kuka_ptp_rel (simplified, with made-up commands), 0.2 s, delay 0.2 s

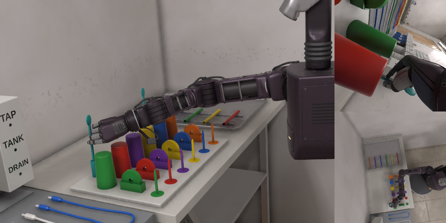R joints 79 27 -82 95 12 -51 -2, 671 -15 126, 88 -31 -35, 36 93 6, 2, tips 12 27 105, 13 48 106, 6 37 56, -8 35 49, -18 34 45. Torso joints 524. Base. Camera 245 1124 555, 17 -94 -29, -99 -15 -9

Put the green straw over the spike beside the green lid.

PTP_REL {A1 1.88, A2 3.39, A3 2.99, A4 5.46, A5 2.72, A6 -6.76, A7 1.69}
GRIP(17.4)
SET_middle({middle_x 0.0, middle_y -0.3, middle_z 1.7})
SET_ring({ring_x 0.1, ring_y 0.1, ring_z 1.9})
SET_little({little_x -0.1, little_y -1.0, little_z 1.2})
